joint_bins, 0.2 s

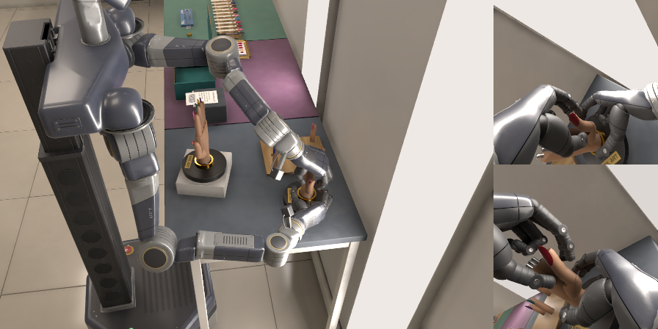R joints 73 25 -65 73 113 -56 -8, 539 -201 83, 16 98 -7, 99 -16 0, 60, tips 15 9 124, 24 81 125, 6 86 125, -10 40 66, -21 39 59. L joints -31 91 -101 43 61 -72 53, 533 -228 139, 9 25 -96, -92 40 1, 29, tips 15 -25 124, 24 -68 125, 6 -69 125, -10 -41 65, -22 -40 58. Torso joints 553. Base. Camera 174 -1055 1046, 15 71 -69, 98 -21 0

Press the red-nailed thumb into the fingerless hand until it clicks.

128 128 128 128 128 128 128 138 128 130 128 128 125 128 128 125 128 128 128 128 128 128 128 122 128 128 120 128 121 131 75 128 128 128 128 128 128 128 128 128 128 129 129 128 128 129 128 128 128 128
